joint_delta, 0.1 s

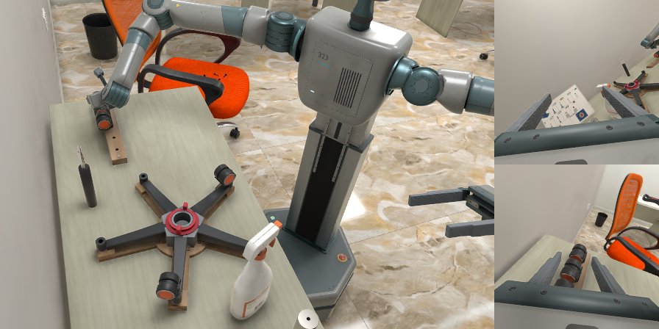R joints 90 74 -121 93 49 -102 -46, 414 -779 126, -34 -77 -55, -93 36 7, 75. L joints 28 103 -34 115 17 30 -127, 562 404 466, 68 -73 -7, -69 -60 -41, 128. Torso joints 829. Base. Camera 1264 358 1092, -64 -35 -68, -56 82 9

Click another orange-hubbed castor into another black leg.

R495508498381549520480500 L499500501500500500501500 B500500500
